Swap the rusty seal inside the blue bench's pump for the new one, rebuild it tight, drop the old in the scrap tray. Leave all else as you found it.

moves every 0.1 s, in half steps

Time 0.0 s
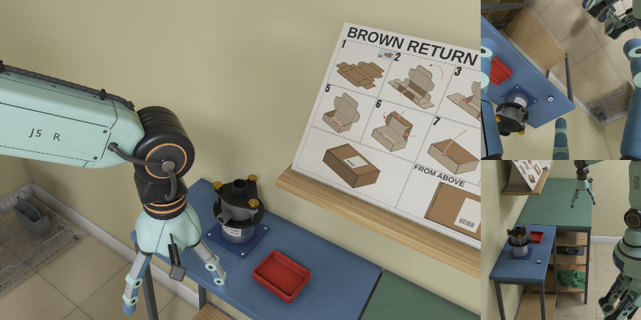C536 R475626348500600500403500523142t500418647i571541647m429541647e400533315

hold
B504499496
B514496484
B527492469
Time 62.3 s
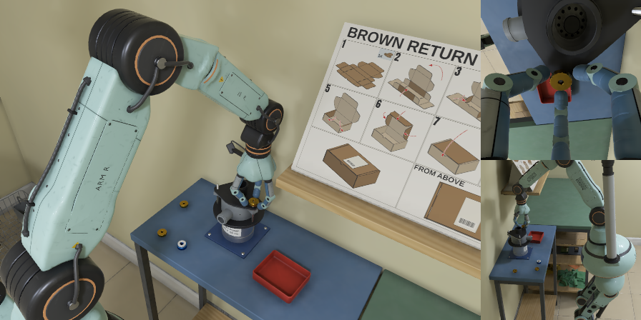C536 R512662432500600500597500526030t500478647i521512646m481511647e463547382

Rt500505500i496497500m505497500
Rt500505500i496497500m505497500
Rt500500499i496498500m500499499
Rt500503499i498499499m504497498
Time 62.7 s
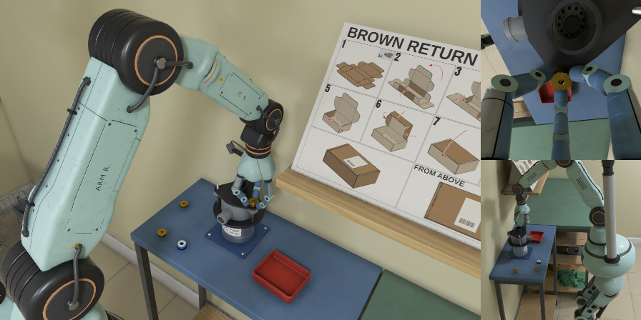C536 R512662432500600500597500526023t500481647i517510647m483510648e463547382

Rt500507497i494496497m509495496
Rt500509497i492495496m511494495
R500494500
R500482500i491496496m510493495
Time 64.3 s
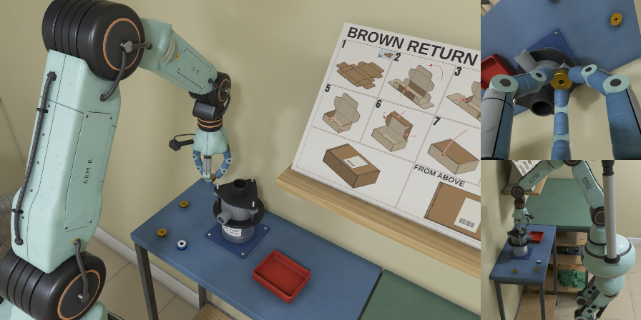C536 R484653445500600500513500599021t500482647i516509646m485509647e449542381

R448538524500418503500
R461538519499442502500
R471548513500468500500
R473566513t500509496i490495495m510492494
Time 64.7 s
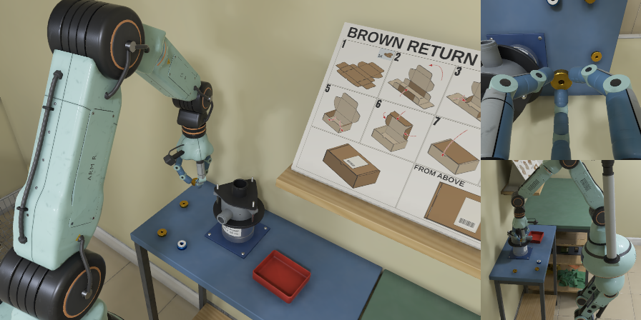C536 R474662450500600499460501592021t500482647i516509646m485509647e448545388

R479580512502498501500t500508497i491496496m509493496
R487588508t500509496i490495495m510492494
R495594504i488494494m512491493
R499594502t500510495
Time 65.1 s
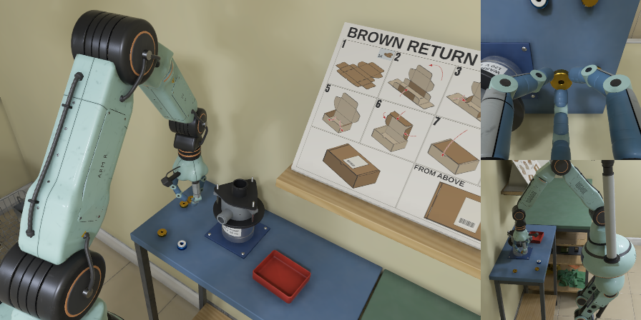C536 R470683452500600500458500591021t500482647i516509646m485509647e451553399

R500588500
R500578500
R500560500
R501540498
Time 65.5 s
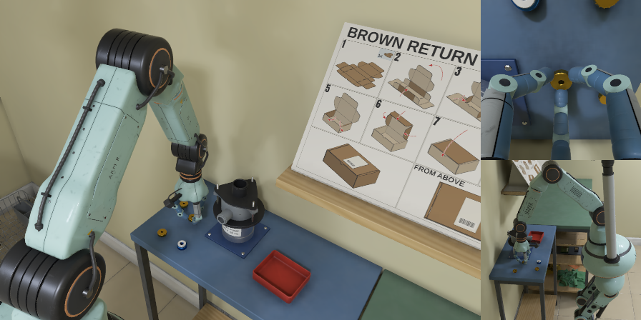C536 R470700452500600500458500591021t500482646i516509646m485509647e455563408

R501522498
Rt500507497i492496496m508493495
Rt500508497i491496496m509493496
Rt500509496i490495495m510492495
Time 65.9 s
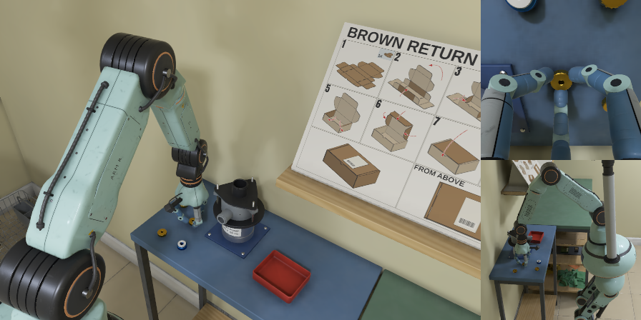C536 R470702452500600500458500591021t500482646i516509646m485509647e456564410

Rt500510496i489494494m511492494
Rt500505498i494497497m506496497
Rt500499500i500500501m501500500
R500500500t500498500i502501500m498501500
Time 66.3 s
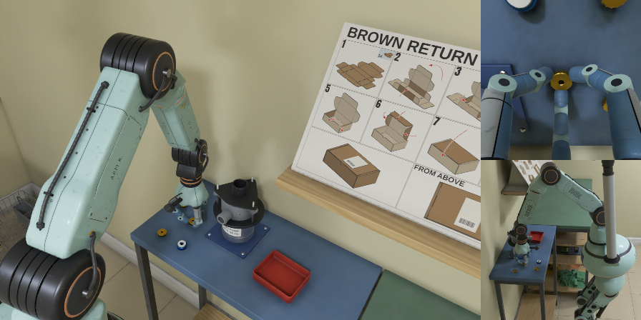C536 R470702452500600500458500591023t500481647i518510647m484510647e456564410

Rt500496500i503502500m496502500
Rt500490500i509506500m490505500
Rt500482500i517510500m483509500
Rt500485500i513508500m486508500
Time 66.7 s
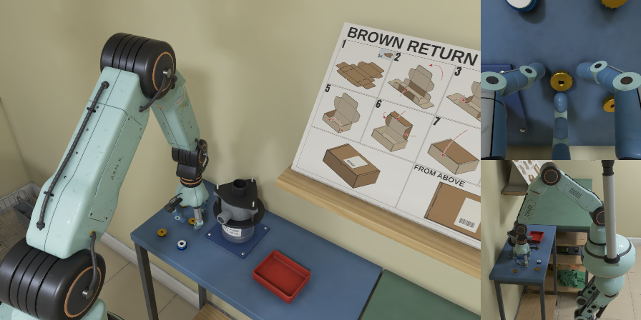C536 R470702452500600500458500591049t500467647i529516647m473516647e456564410

hold
Ri502501500
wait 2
R500498500
R500490500
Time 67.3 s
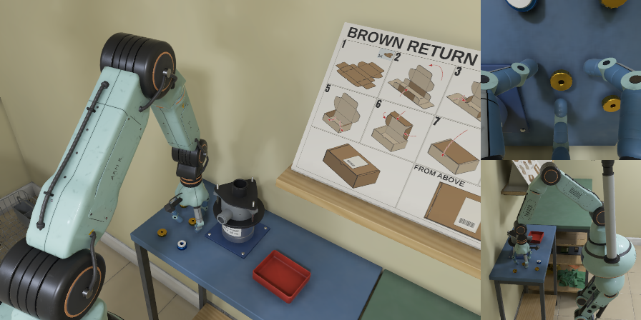C536 R470702452500600500458500591061t500462647i533519646m467519647e456564409

R500478500
R500454500
R498426499
R501398498
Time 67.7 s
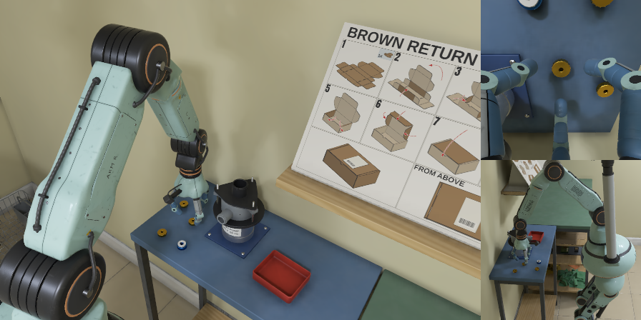C536 R470692452500600500458500591061t500462647i533519646m467519647e453558404

R510382497
R525376493
R544382490
R568398485
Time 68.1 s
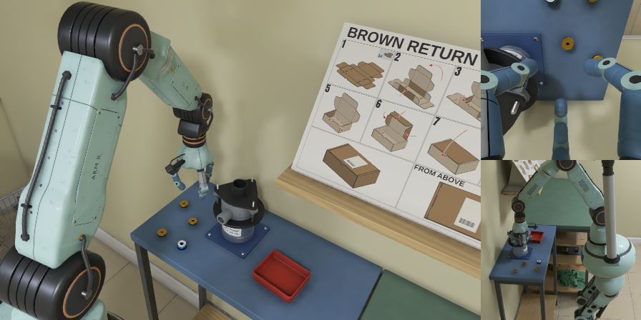C536 R475666451500600501458499591061t500462647i533519646m467519647e450546389

R589416481
R600438479
R600460479
R583476484
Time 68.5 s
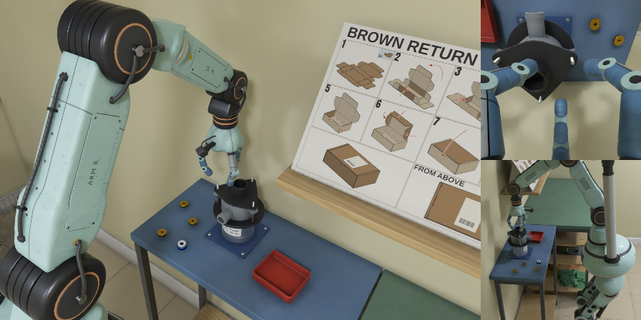C536 R495651446499600501458499591061t500462647i533519646m467519647e454544383

R555488489
R528496493
R511498498
R503500500
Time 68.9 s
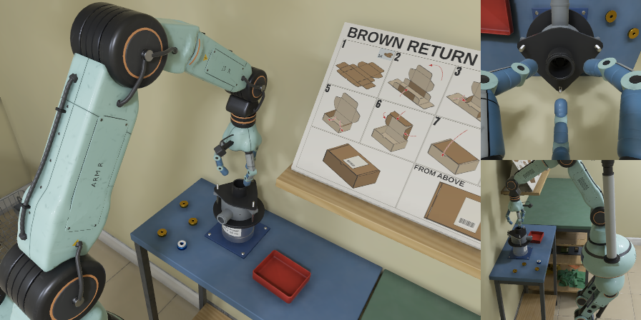C536 R503650444500600500458500591061t500462647i533519646m467519647e457545383

hold
hold
R500510500
R500522500
R500538500
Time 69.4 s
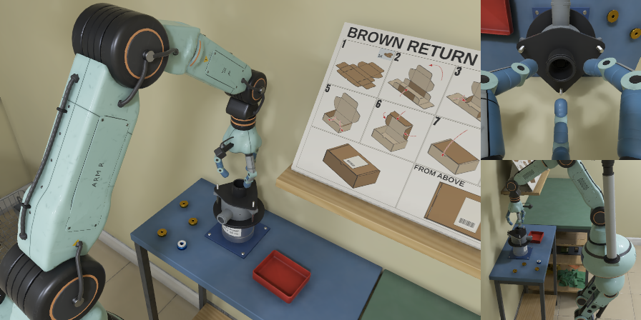C536 R503652444500600500458500591061t500462647i533519646m467519647e458546384

R501548498
R501542498
R500528500
R500514500
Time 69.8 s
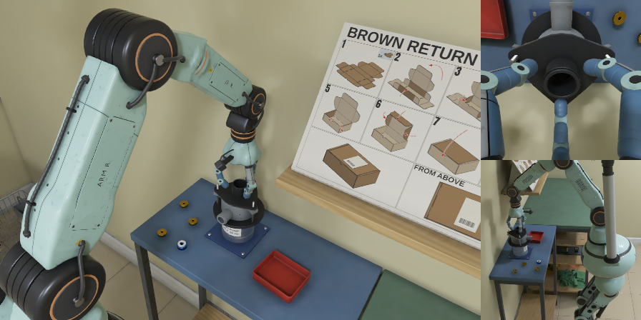C536 R504661444500600500458500591061t500462647i533519646m467519647e460548387

hold
hold
Rt500505500i496498500m505497500
hold
Rt500505500i496498500m505497500
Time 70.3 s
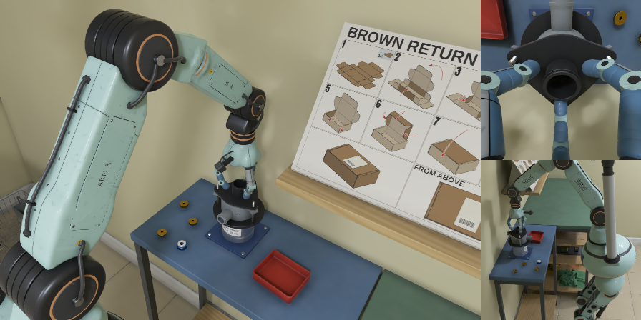C536 R504661444500600500458500591054t500465647i530518646m470518647e460548387

Rt500505500i496498500m505497500
Rt500505500i496498500m505497500
Rt500505500i496498500m505497500
Rt500505500i496498500m505497500
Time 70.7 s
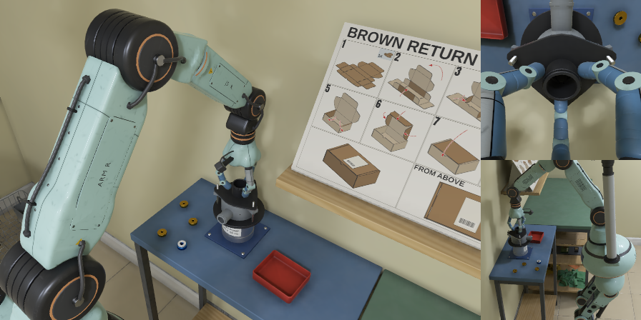C536 R504661444500600500458500591043t500471647i526515646m475514647e460548387

Rt500505500i496498500m505497500
Rt500502500i499499500m501500499
Rt500508497i490494496m511494495
Rt500516493i480489491m521488489
Rt500518492i477487488m524486487
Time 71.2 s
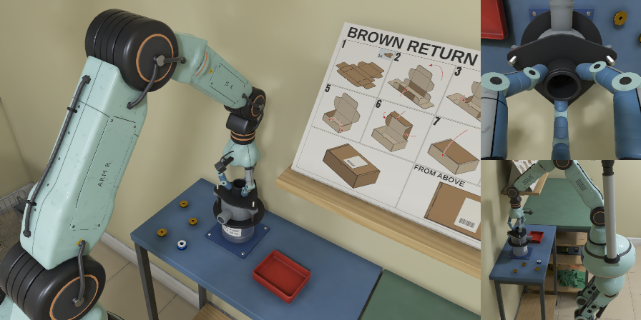C536 R504661444500600500458500591036t500475646i524514646m478513646e460548387

R500498500t500514494i481489491m519489491
R500488500
R498472499
R498452493
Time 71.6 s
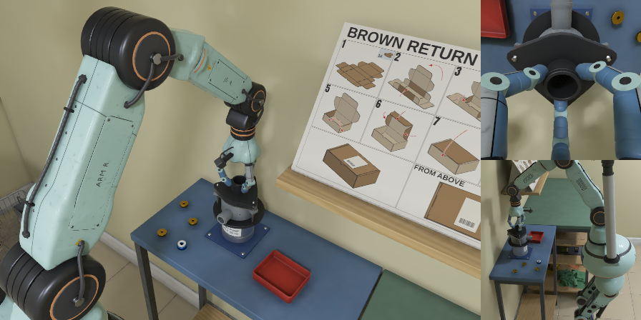C536 R504657444500600500458500591036t500475646i524514646m478512646e459547385

R496440482500502500500
R491446454500514500500t500516493i478488489m522489489
R486464425500526500500t500518492i476487487m524487487
R482476403500534500500t500520490i474485485m526486485
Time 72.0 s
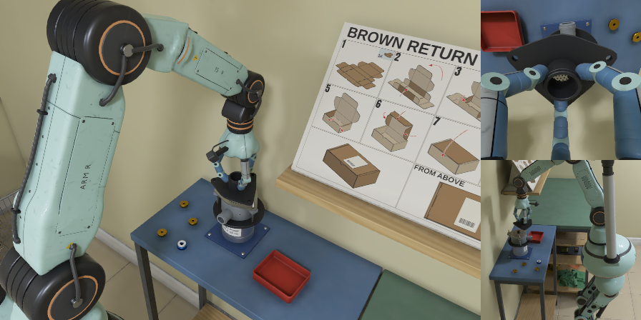C536 R501647432500600501471499596036t500475646i524514646m478512646e453541376

R479484390497540500500t500520491
R481506394497540500500
R484530407500538500500t500519491m527486485
R488558435499524502500
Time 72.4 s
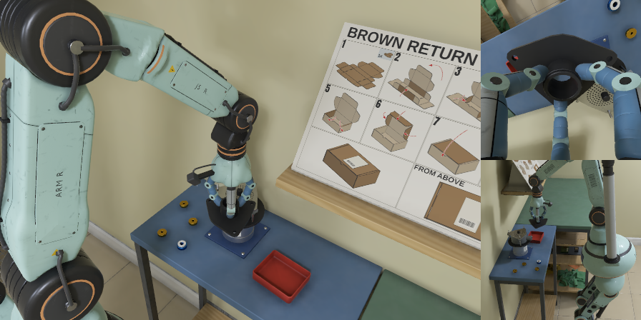C536 R497650410500600501499499600036t500476646i524514646m478512646e445535363

R492576460
R497588483
R501592496
R500590500
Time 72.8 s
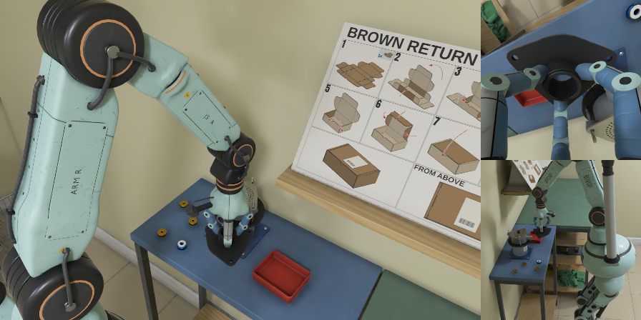C536 R496670407499600500500500600036t500476646i524514646m478512646e452539369

R500590500
R500590500
R500590500
R500580500
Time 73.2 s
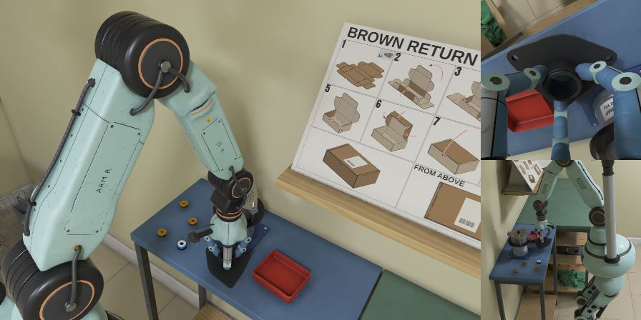C536 R496690406499600500500500600036t500476646i524514646m478512646e465547380

R500568500i473486485m527487485
R500548500
R500528500
R500512500
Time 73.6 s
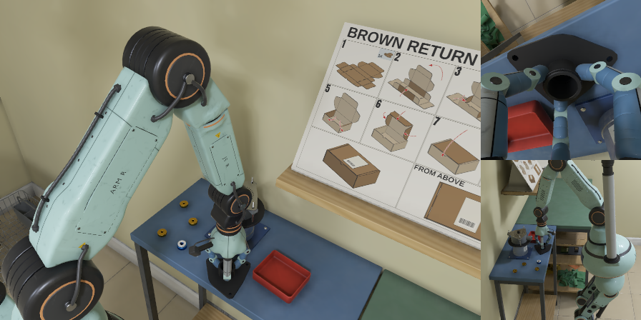C536 R496699406500600500500500600035t500476646i524514646m478512646e472554387

R500502500
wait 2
Rt500510496i486492494m514494494
Rt500501500i499500500m501500500
Rt500498500i502501500m498501500
Rt500496500i503502500m497502500
Rt500491500i507504500m492505500
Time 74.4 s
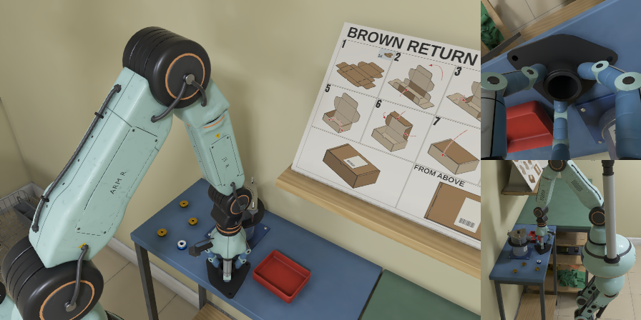C536 R496699406500600500500500600042t500472646i527516646m475514646e472554387

Rt500490500i508504500m491505500
R500498500t500493500i504502500m494503500
Rt500498500m498501500
hold
hold
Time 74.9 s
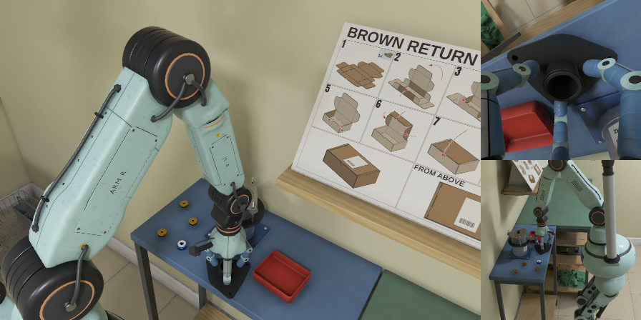C536 R496699406500600500500500600057t500464646i532519646m468518646e472554387

R500492500
R500480500
R499458502
R499432504
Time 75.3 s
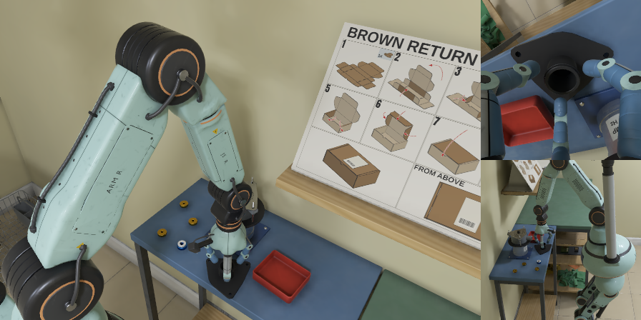C536 R496694407500600500500500600057t500465646i532519646m469518646e469551384

R501408513
R506394526
R507392545500494500500
R511402563500482500500
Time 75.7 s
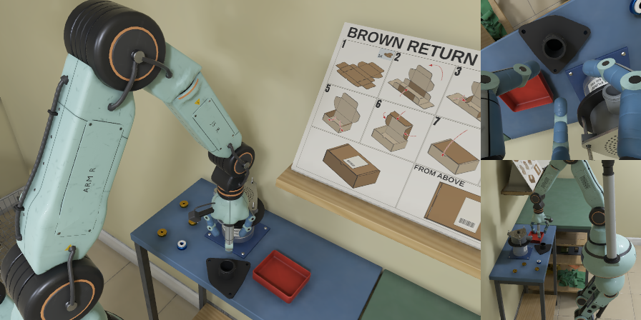C536 R497672412500600500498500600056t500465646i532519646m469518646e456542374

R516414583500470500500
R520432599499460502500
R519448603499458502500
R516466596500462500500
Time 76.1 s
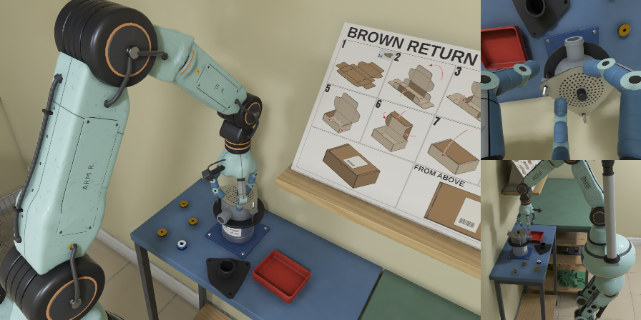C536 R501656432500600500472500596056t500465646i532519646m469518646e455542378

R512480578500472500500
R509490551500482500500
R506496526
R502498511503496500500
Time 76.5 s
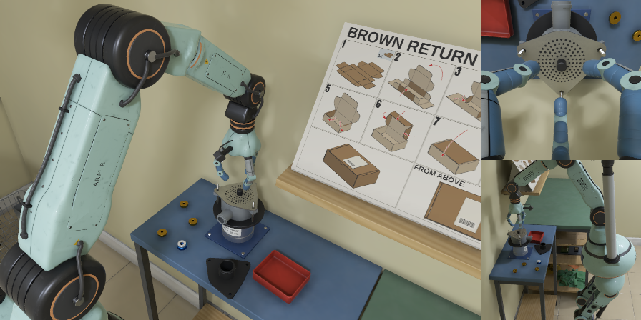C536 R503653444500600499458501591056t500465646i532519646m469518646e458546384

R500500503
hold
hold
R500510500t500510500i491494500m510495500
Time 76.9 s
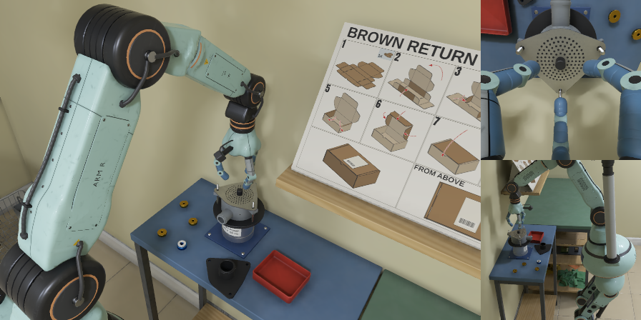C536 R503653445500600500457500590056t500465646i532519646m469518646e458546384

R498522499
R500538497t500504500i496498500m503498500
R501548498t500510497i486493495m514492495
R500542500t500502500i497499500m502499500
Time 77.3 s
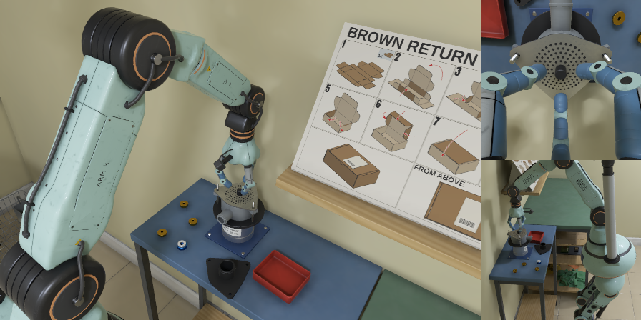C536 R503661444500600500457500591037t500474646i523513646m477513646e460548387

R500526500t500510497i487492495m514492494
R500514500t500497502i503501502m497501502
Rm496502502
R500500500t500495502i506504503
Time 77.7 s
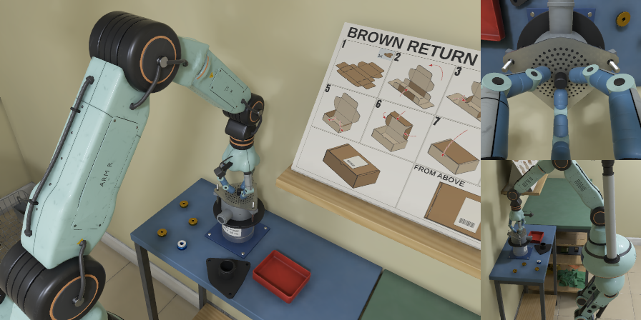C536 R503665444500600500457500591028t500477646i518511645m482510645e461549388

hold
Rt500505500i497499501m504498500
Rt500505500m504498500
Rt500505500i496498500m504498500
